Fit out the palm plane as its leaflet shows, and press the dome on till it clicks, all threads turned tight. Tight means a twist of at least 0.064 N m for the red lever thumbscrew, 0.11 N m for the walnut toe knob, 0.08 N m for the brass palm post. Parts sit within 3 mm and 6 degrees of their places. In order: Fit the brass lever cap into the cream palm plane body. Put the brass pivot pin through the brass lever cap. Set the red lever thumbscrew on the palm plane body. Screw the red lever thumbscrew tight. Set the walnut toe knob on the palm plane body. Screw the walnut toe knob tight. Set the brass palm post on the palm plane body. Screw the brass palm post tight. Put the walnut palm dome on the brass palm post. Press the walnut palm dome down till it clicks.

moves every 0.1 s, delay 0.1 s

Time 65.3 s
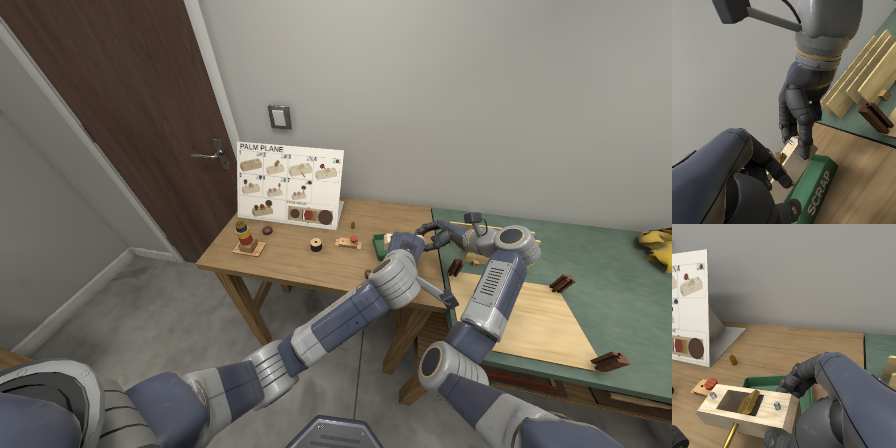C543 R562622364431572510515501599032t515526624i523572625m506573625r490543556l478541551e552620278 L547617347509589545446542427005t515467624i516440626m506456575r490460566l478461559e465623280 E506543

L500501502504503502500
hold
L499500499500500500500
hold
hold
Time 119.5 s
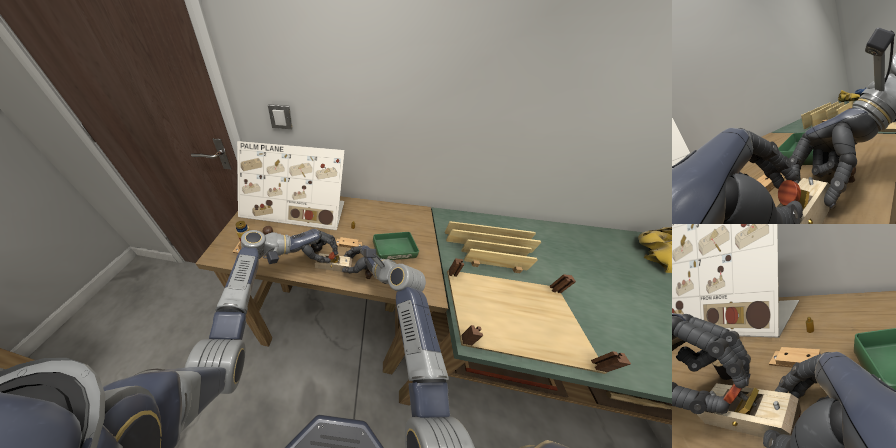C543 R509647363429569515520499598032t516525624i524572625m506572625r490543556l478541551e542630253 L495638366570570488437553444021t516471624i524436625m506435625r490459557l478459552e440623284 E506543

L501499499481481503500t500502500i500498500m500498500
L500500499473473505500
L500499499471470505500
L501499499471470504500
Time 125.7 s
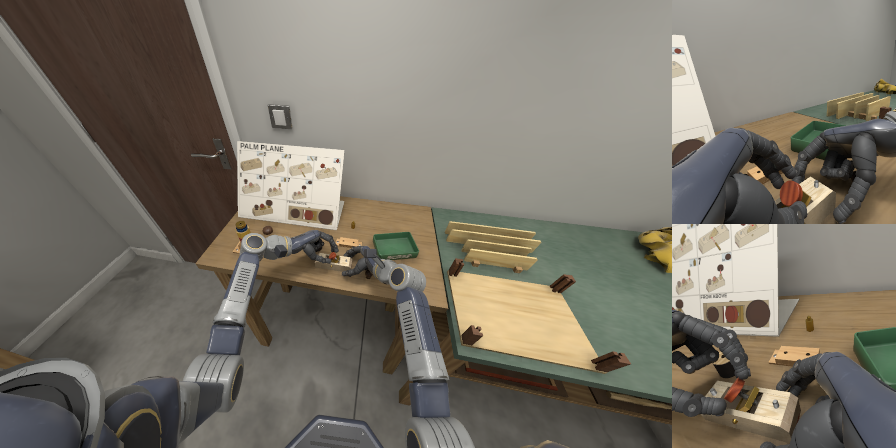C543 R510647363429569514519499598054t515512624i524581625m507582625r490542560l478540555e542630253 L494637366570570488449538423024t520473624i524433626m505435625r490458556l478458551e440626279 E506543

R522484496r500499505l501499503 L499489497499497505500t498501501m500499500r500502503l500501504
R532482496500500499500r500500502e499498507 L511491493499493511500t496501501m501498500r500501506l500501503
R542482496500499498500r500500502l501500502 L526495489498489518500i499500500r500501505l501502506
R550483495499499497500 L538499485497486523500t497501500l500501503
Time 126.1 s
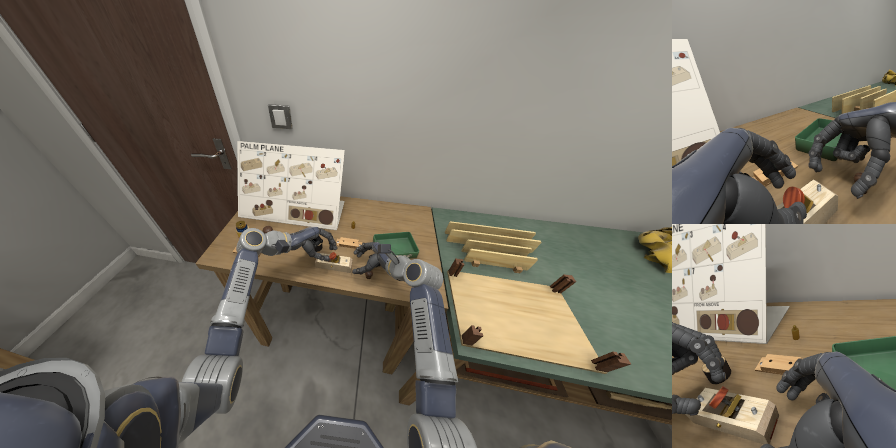C543 R521640361430570514519499598055t515512624i524581625m507581625r490541565l479539558e543630255 L496634365561579492450530419025t517473624i524433626m506433625r490459560l478459554e441627276 E506543

R554484495499500497500 L544500484497484526500t499506500i499494500m500494501r500500502l500500503
R551485496500500497500l500501501 L545501484498483528500t499506500i500494500r500500502l500500502
R540488497500499498500 L543501486498483527500r500500502
R527492498499499499500 L540501487498484524500m500498500r500500502
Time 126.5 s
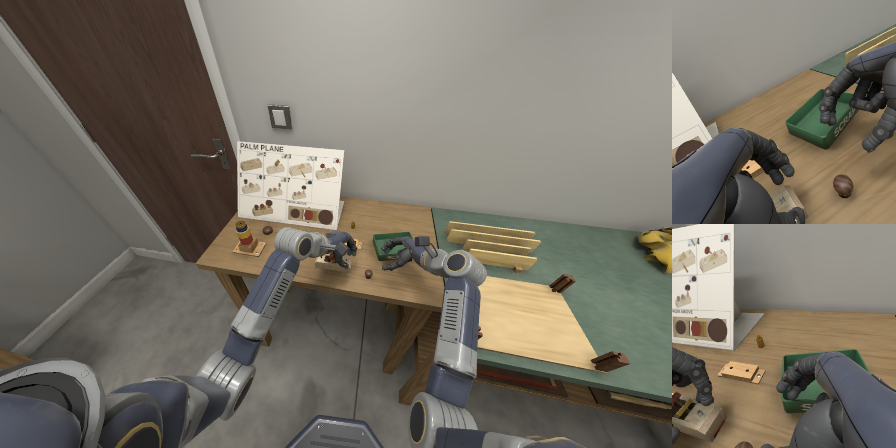C543 R544633359433573514519499598055t515512624i524581625m507581625r490541566l479539560e546628262 L514635358527596499463509407036t515478624i524427626m506428626r490460563l478460558e449624283 E506543

R514496498499500499500 L532501490499487519500r500500502l501500501
R505498499 L521500493500491513500r500500502
L511499495500495507500
hold
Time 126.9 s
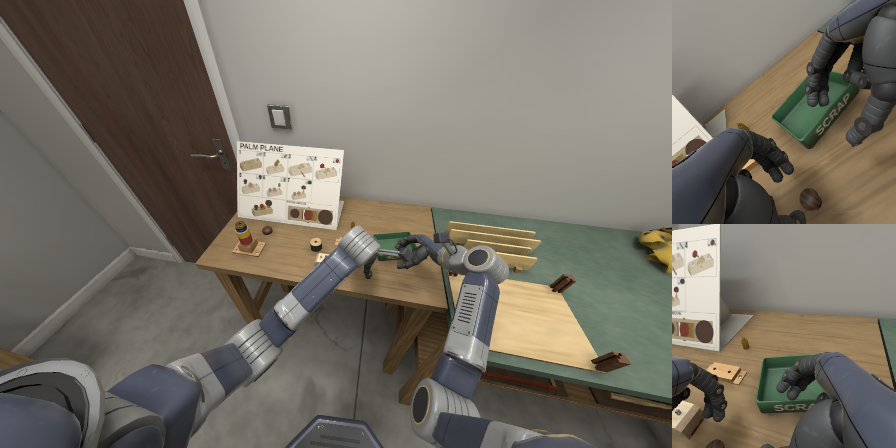C543 R549632359434574513519500598055t515512624i524581625m507581625r490541566l479539560e546627264 L525635354502600500479500402038t515479624i524427626m506427626r490460565l479460559e459618291 E506543

Ll500501501
hold
hold
hold
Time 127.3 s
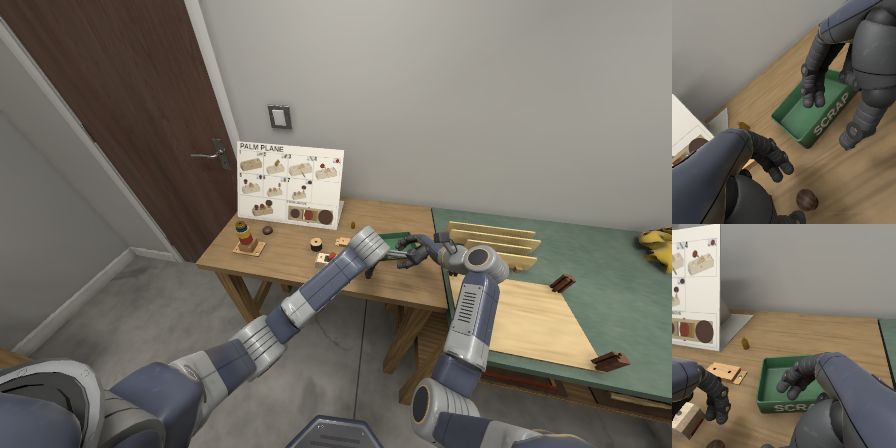C543 R549632359434574513519500598055t515512624i524581625m507581625r490541566l479539560e546627264 L525635354501600500480500402038t515479624i524427626m506427626r490460566l479461560e459618291 E506543

L499503499i500501500m500501500
L499507499t500495499i500503499m500503499l500499499
L499512499t500498500i500503500m500502500
L499516499t500496500i500502500m500502500
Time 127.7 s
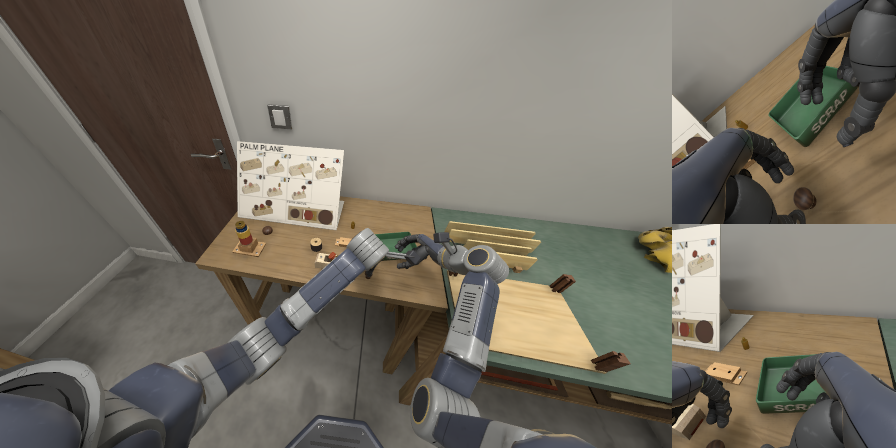C543 R549632359434574513519500598055t515512624i524581625m507581625r490541566l479539560e546627264 L525639354501600500480500402033t515477624i524429625m506429625r490460566l478461559e459619290 E506543

L499517499t500502500i500499500m500499500l501500501
L499514499t500501500i500499500m500501500
L499509499i500500501m500501500
L499505499t500497500i500504500m500504500
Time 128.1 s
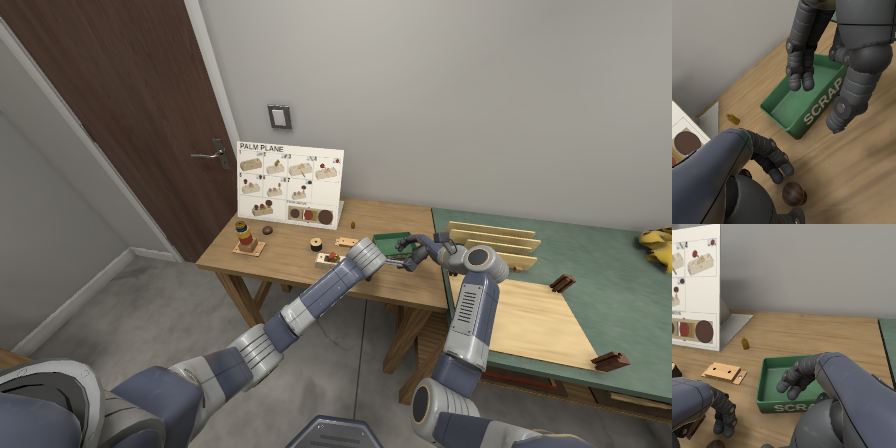C543 R549632359434574513519500598055t515512624i524581625m507581625r490541566l479539560e546627264 L525645354501600500480500402033t515477624i524428626m506429625r490460566l479461560e457621287 E506543

L500502499t500496500i500506500m500505500
Lt500496500i500507499m500505500
Lt500497500i500506500m500505500
Lt500497500i500505500m500505500
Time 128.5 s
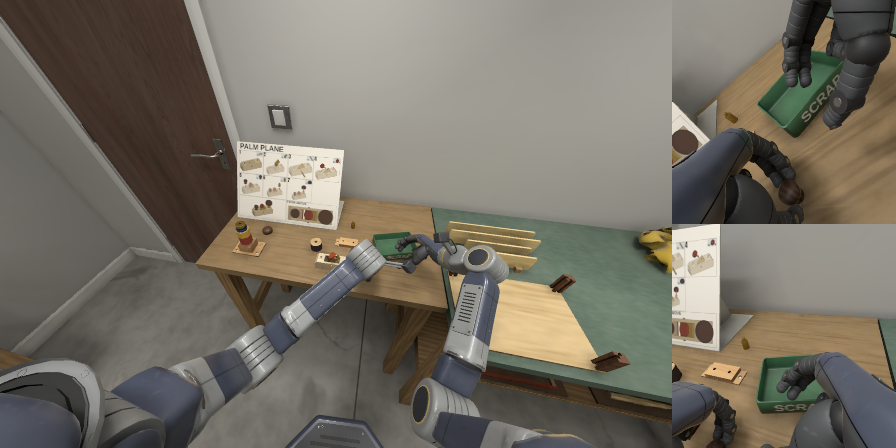C543 R549632359434574513519500598055t515512624i524581625m507581625r490541566l479539560e546627264 L525646354501600500480500402023t515473624i524436625m506435625r490460566l479461560e457621287 E506543

Lt500497500i500505500m500505500
Lt500501500i500506500m500501500
Lt500497499i500502499m500501499l500500499
Lt501491498i499502499m500503498r500500498l500500498
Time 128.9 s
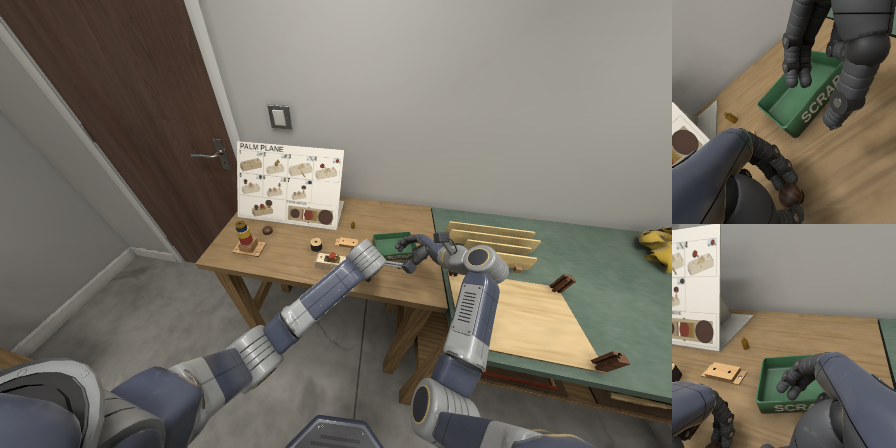C543 R549632359434574513519500598055t515512624i524581625m507581625r490541566l479539560e546627264 L525646354501600500480500402020t515474624i524440626m506438625r490460566l479461560e457621287 E506543

Lt501486497i499503498m500505498r500500497l500500497
Lt501491498i499503499m500503499r500500497
Lt500491498i499505499m500505499r500500497l501500497
Lr500500497
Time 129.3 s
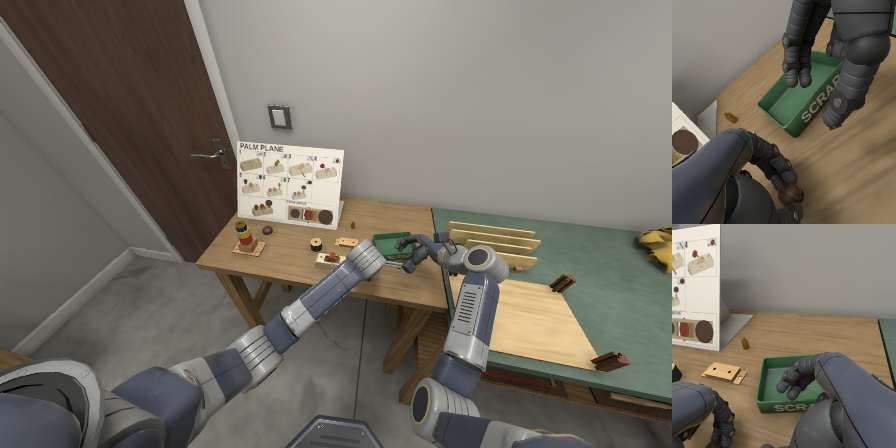C543 R549632359434574513519500598055t515512624i524581625m507581625r490541566l479539560e546627264 L525646354501600500480500402018t515472624i524438625m506438625r490460563l479461557e457621287 E506543

L499498499m500505498l501499498
L499496499t501490498i499505498r500500497l500500498
L499490500l500500498
L498482500500498500500t501489497r500499497l500500498
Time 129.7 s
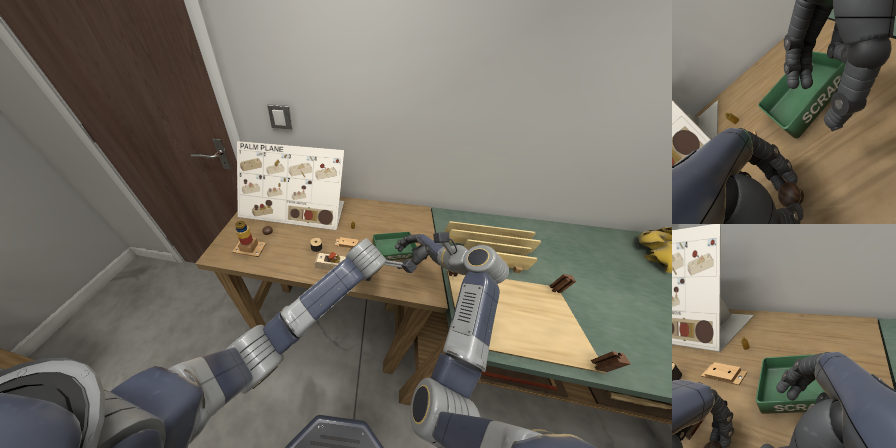C543 R549632359434574513519500598055t515512624i524581625m507581625r490541566l479539560e546627264 L525644354501600500480500402018t515472624i524439625m507438625r490460559l479460554e458621288 E506543

L494474501500494501500l500499498
L487468503500487500500m499505498r500499498
L477469507500480500500r500499498l500499499
L466475510500475500500t500488497i499506498m500506498l500499499
